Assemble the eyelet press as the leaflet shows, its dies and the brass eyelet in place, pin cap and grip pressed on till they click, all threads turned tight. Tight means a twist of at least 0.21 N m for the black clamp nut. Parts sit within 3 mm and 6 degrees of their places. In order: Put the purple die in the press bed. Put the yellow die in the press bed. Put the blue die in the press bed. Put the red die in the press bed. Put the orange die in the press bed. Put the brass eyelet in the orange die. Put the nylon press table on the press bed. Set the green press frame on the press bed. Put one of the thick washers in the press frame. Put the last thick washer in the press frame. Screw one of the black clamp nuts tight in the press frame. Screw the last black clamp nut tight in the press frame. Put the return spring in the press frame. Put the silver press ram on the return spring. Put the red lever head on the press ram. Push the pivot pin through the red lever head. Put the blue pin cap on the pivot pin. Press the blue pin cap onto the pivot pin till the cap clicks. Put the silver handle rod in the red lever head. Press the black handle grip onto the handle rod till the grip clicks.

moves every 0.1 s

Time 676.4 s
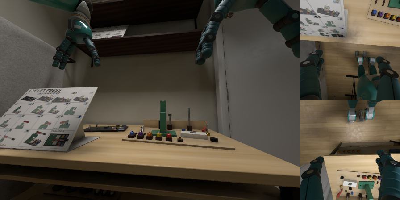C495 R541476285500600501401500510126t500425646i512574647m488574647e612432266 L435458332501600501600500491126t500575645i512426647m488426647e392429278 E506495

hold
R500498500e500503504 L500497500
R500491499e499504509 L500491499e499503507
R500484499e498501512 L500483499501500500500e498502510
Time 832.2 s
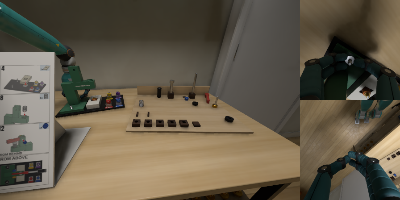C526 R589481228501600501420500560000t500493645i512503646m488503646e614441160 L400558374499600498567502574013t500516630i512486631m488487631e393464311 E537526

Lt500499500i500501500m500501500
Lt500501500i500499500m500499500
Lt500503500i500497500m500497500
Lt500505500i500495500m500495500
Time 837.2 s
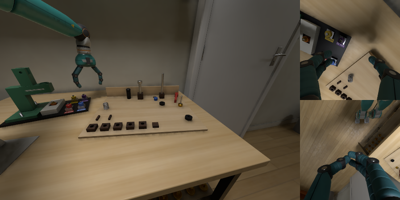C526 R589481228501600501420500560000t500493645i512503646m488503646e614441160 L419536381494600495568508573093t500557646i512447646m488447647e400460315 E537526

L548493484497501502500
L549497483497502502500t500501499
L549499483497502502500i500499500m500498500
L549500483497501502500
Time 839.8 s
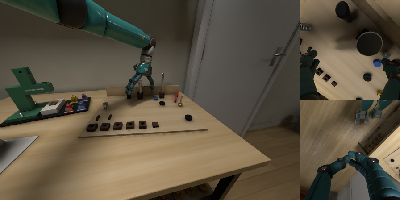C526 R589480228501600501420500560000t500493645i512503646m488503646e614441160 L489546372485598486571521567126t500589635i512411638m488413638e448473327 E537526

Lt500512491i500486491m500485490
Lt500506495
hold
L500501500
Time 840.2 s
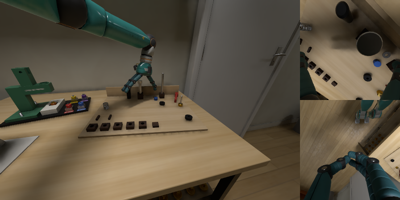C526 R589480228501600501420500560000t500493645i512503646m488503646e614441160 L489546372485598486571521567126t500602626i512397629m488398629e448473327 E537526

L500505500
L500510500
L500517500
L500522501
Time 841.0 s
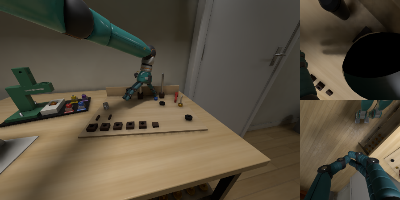C526 R589480228501600501420500560000t500493645i512503646m488503646e614441160 L489556372485598485571521567126t500602626i512397629m488398629e451479326 E537526

L500500500
L500500500500500499500
hold
hold
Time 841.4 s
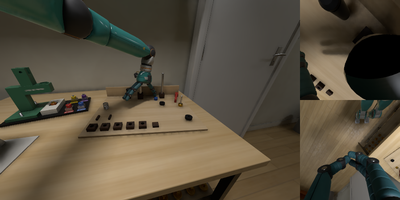C526 R589480228501600501420500560000t500493645i512503646m488503646e614441160 L489556372485598486571521567126t500602626i512397629m488398629e451479326 E537526

hold
L500501500
L500502500
L500502500
L500502500
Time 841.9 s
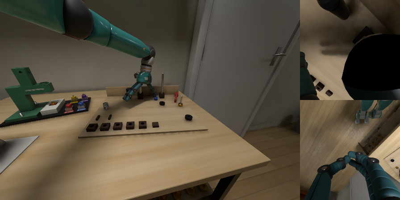C526 R589480228501600501420500560000t500493645i512503646m488503646e614441160 L489557372485598486571520567126t500602626i512397629m488398629e451479326 E537526

L498502498
L496502496
L493502492
L490502488t500499500
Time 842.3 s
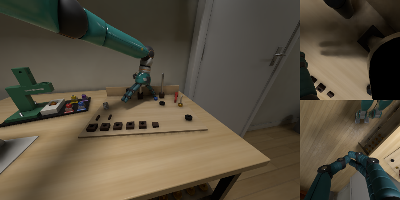C526 R589480228501600501420500560000t500493645i512503646m488503646e614441160 L487558370486598486571520567126t500603625i512397629m488398629e447479326 E537526

L486502484
L485501483
L485501484
L488502486t500499500
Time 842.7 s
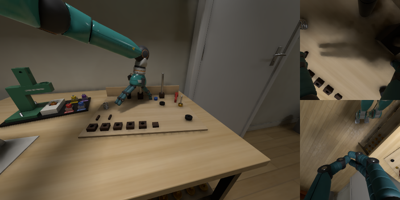C526 R589480228501600501420500560000t500493645i512503646m488503646e614441160 L481558363486598487571519567126t500602625i512397629m488398629e436476327 E537526

L491502490
L494501493
hold
hold
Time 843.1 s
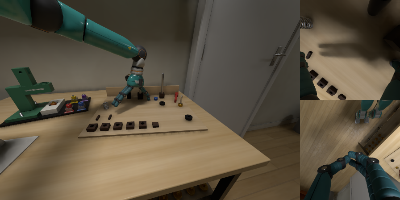C526 R589480228501600501420500560000t500493645i512503646m488503646e614441160 L479558361486598487571519567126t500601626i512397629m488398629e431475326 E537526

Lt500501500
hold
L500501500
L500496500
L500490500499500502500
L501482501
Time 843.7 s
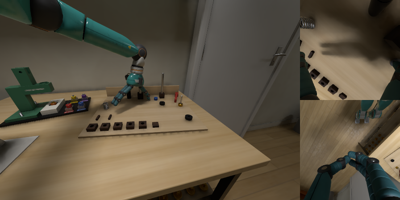C526 R589480228501600501420500560000t500493645i512503646m488503646e614441160 L479556361485598486571521567126t500602626i512397629m488398629e432474326 E537526

L501477501499500501500
L500479500
L500485500
L500492500
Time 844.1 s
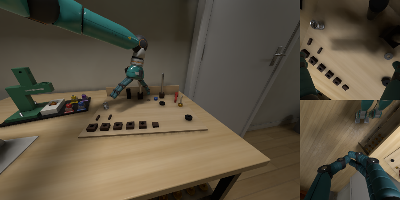C526 R589480228501600501420500560000t500493645i512503646m488503646e614441160 L479548361484598485571522567126t500602626i512397629m488398629e431470326 E537526

hold
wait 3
Lt500499501i500502501m500501501
Lt500493507i500508506m500508506
Lt500483514i500518512m500518513
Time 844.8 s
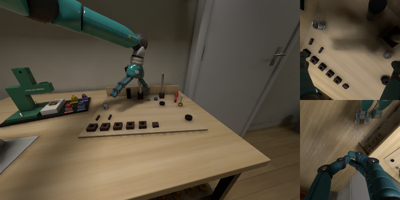C526 R589480228501600501420500560000t500493645i512503646m488503646e614441160 L479547361484598485571522567126t500599629i512402632m488402632e431470326 E537526

Lt500477517i500524515m500524516
Lt500479514i500521513m500521513
Li500514507m500514507
hold
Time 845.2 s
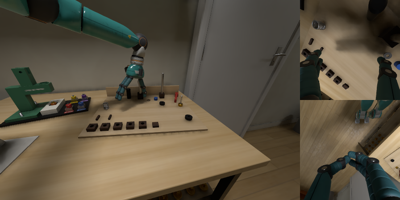C526 R589480228501600501420500560000t500493645i512503646m488503646e614441160 L479547361484598485571522567126t500576645i512425646m488425646e431470326 E537526

Li500503501
hold
L501501501500498501500t500492500i500509500m500508500
L504501503501495500500t500488500i500512500m500512500
L507502507503491500500i500511500m500512500
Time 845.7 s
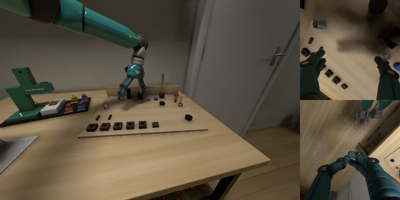C526 R589480228501600501420500560000t500493645i512503646m488503646e614441160 L480547361484598485568522570117t500568646i512434647m488433647e432470327 E537526

L511503510505486499500t500491499i500511499m500511499
L513505512506483499500t500493500i500511500m500511500
L513505513506482499500t500494500i500511500m500512500
L514504512506482499500t500494500i500512500m500513500
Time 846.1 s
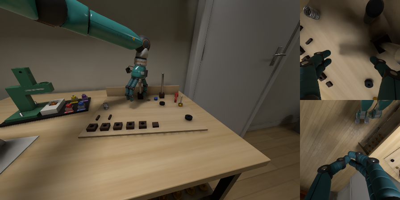C526 R589480228501600501420500560000t500493645i512503646m488503646e614441160 L485549366489599489550515585094t500558646i512447647m488447647e436472327 E537526

L514504513505481498500t500493500i500512497m500512496
L514504513505481498500t500493499i500512492m500512490
L513505513505481498500t500492500i500513486m500513485
L514505512505482498500t500491498i500511487m500511488
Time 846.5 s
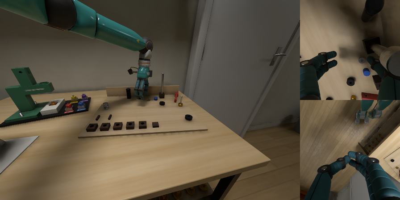C526 R589480228501600501420500560000t500493645i512503646m488503646e614441160 L491551372494600494524508597069t500550646i512463639m488464638e441474327 E537526

L513505512505482497500t500490494i500510491m500511493
L513506512504482497500t500490490i500510496m500510497
L512510512504483497500t500490487i500510499m500506499
L510514509503487498500t500489489i500505500m500505500
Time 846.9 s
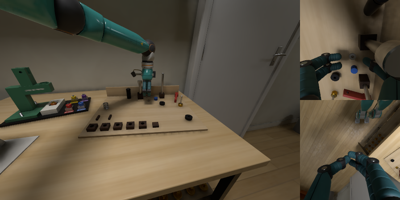C526 R589480228501600501420500560000t500493645i512503646m488503646e614441160 L497554377499600499498501600044t500537636i512475631m488476630e446477327 E537526

L505516505502493499500t500491493i500505500m500504500
L502512502501497499500t500493497
L500506500t500494500i500502500
Lt500494500
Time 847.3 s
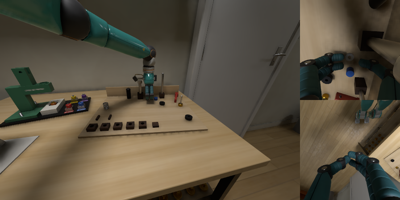C526 R589480228501600501420500560000t500493645i512503646m488503646e614441160 L498558379500600500491500600030t500527629i512480630m488479630e449480326 E537526

Li500501500
Lt500495498i500503499m500503499
Lt500500499i500501500m500501500
Lt500497499i500503499m500504499
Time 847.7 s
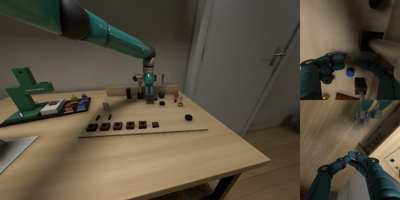C526 R589480228501600501420500560000t500493645i512503646m488503646e614441160 L498559379500600501491500600023t500522628i512482630m488481630e448480326 E537526

Lt500500501i500499500m500499500
Lt500499501
L500501500i500498501m500498501
L500504500
L500506499
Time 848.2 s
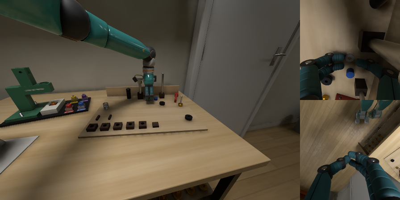C526 R589480228501600501420500560000t500493645i512503646m488503646e614441160 L498560379500600500491500600024t500521629i512480631m488480631e449480326 E537526

L500506499
L500505500501500500500
L500506500
L500506500
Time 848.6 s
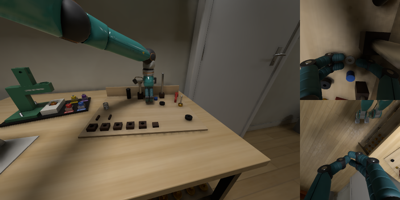C526 R589480228501600501420500560000t500493645i512503646m488503646e614441160 L498562379500600501491499600024t500521629i512480631m488480631e449481326 E537526

L500506500
L500500500
hold
hold
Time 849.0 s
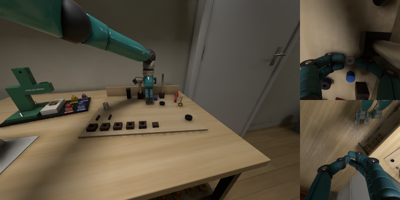C526 R589481228501600501420500560000t500493645i512503646m488503646e614441160 L498562379500600501491499600024t500521629i512480631m488480631e449482326 E537526

hold
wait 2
Lt500494500i500505500m500505500
hold
Li500505500m500505500
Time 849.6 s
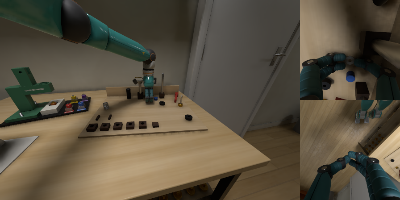C526 R589480228501600501420500560000t500493645i512503646m488503646e614441160 L498562379500600501491499600015t500516629i512484631m488484631e449482326 E537526

Lt500497500i500505500m500505500
Lt500498500i500505500m500505500
Lt500498500i500505500m500505500
Lt500500499i500502499m500502499
Lt500496496i500504497m500504497
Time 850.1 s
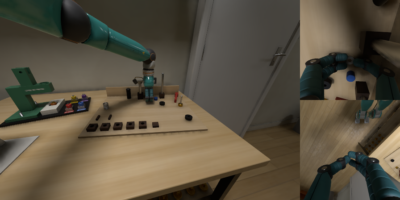C526 R589480228501600501420500560000t500493645i512503646m488503646e614441160 L498562379500600501491499600012t500516630i512487632m488487632e449481326 E537526

Lt500492494i500507495m500507495
hold
Lt500490495i500508496m500508496
hold
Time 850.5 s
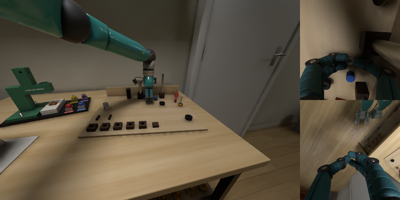C526 R589480228501600501420500560000t500493645i512503646m488503646e614441160 L498562379500600501491499600012t500516629i512487631m488487631e449482326 E537526

hold
hold
L500498500
L500496500
L500493500
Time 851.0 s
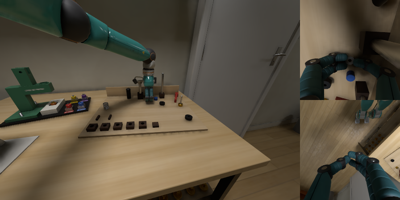C526 R589480228501600501420500560000t500493645i512503646m488503646e614441160 L498561379500600501491499600011t500516630i512487631m488487631e448481326 E537526

L500491500
L500491501
L500491500
L500492500
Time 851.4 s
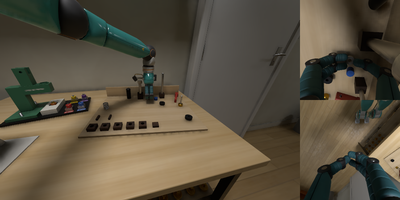C526 R589480228501600501420500560000t500493645i512503646m488503646e614441160 L498557379500600501491499600011t500516630i512487631m488487631e447479326 E537526

L500491500
L499487498
L498481495
L496475491
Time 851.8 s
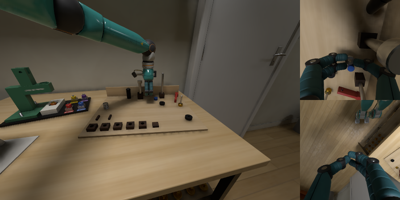C526 R589480228501600501420500560000t500493645i512503646m488503646e614441160 L498552378500600501491499600011t500516630i512487631m488487631e444475327 E537526

L494471487
L493468484
L493467483
L494471485
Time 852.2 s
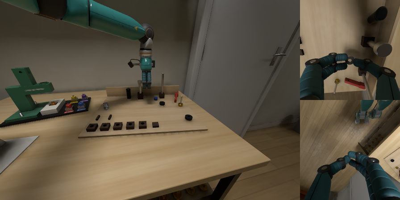C526 R589480228501600501420500560000t500493645i512503646m488503646e614441160 L495538371501600502491498600011t500516630i512487631m488487631e435467327 E537526

L495477488
L497484492
L498490495
L499495498499500501500
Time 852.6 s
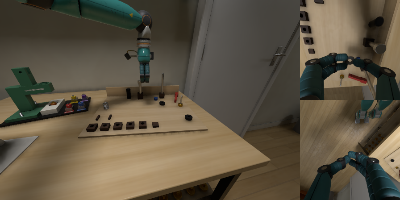C526 R589480228501600501420500560000t500493645i512503646m488503646e614441160 L493531367501600502491498600011t500516630i512487631m488487631e430463326 E537526

L500498499
hold
hold
B500500501
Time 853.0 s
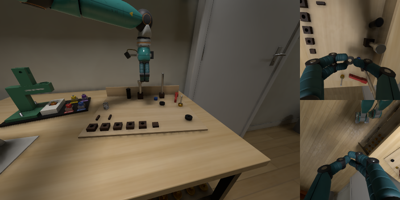C526 R589480228501600501420500560000t500493645i512503646m488503646e614441160 L493530367500600501491499600011t500516630i512487631m488487631e431463327 E537526

B500500509
B499500525
B499500542
B498500556
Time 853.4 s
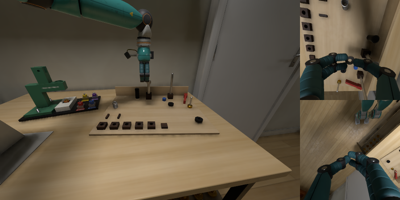C526 R589480228501600501420500560000t500493645i512503646m488503646e613441157 L493530367500600501491499600011t500516630i512487631m488487631e434463328 E537526

B498500563
B498499565
L500500500 B498499561
B498500552
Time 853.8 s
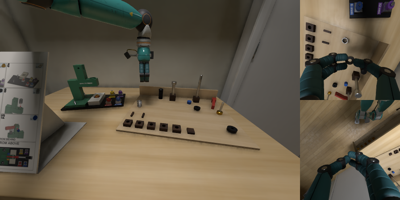C526 R589480228501600501420500560000t500493645i512503646m488503646e613441158 L493530367500600501491499600011t500516630i512487631m488487631e433463328 E537526

B499500539
B500500522
hold
hold
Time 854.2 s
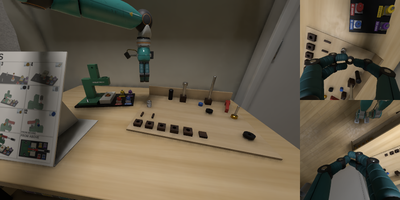C526 R589480228501600501420500560000t500493645i512503646m488503646e614441160 L493530367500600501491499600011t500516630i512487631m488487631e431463326 E537526

hold
hold
hold
hold
hold
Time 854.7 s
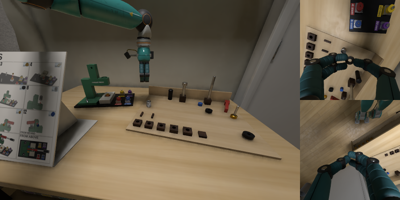C526 R589480228501600501420500560000t500493645i512503646m488503646e614441160 L493530367500600501491499600011t500516630i512487631m488487631e431463326 E537526

L498500500500499500500
L495500500500497500500
L490500500500494500500
L486500500500491500500
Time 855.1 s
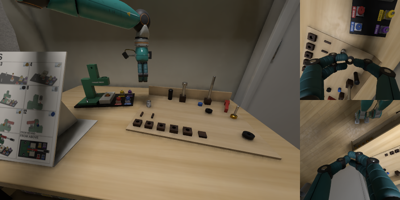C526 R589480228501600501420500560000t500493645i512503646m488503646e614441160 L490530367500600501485499599011t500516630i512487631m488487631e429462326 E537526

L480500500501487500500
L476500499501484500500
L474500499500483500500
L473500500500482500500
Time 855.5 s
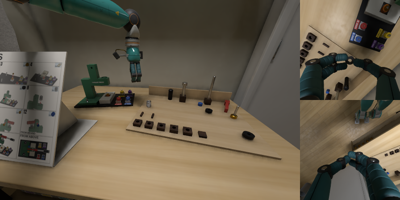C526 R589480228501600501420500560000t500493645i512503646m488503646e614441160 L480530367500600502462498593011t500516630i512487631m488487631e421461324 E537526

L472500500500482500500
L472499499501482500500
L471500499501481500500
L471500500500481499500
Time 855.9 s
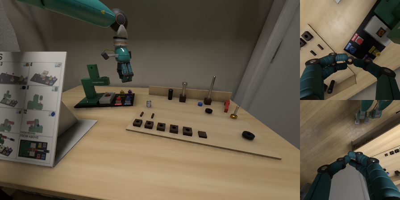C526 R589480228501600501420500560000t500493645i512503646m488503646e614441160 L467530367499600503438497578011t500516630i512487631m488487631e411458320 E537526

L472500500500482499500
L472500499501482500500
L472500499501482500500
L472500500500482500500
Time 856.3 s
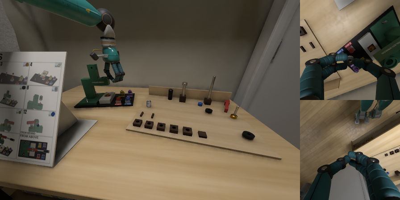C526 R589480228501600501420500560000t500493645i512503646m488503646e614441160 L455530366500600504419497559011t500516630i512487631m488487631e403455316 E537526

L472500500500481500500
L472500500501481499500
L472501499501482499500
L473502499501482500500
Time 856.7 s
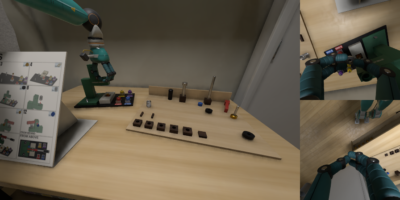C526 R589480228501600501420500560000t500493645i512503646m488503646e614441160 L443531366500600505406498534011t500516630i512487631m488487631e396452311 E537526

L473504500500482500500
L474506500501482499500
L474508500501482499500
L475510499501482499500
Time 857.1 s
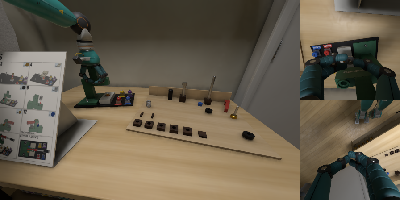C526 R589480228501600501420500560000t500493645i512503646m488503646e614441160 L432534366499600505400499507011t500516630i512487631m488487631e391450307 E537526

L476512500501481499500
L476514499501481499500
L476515499500482499500
L477517499500483499500
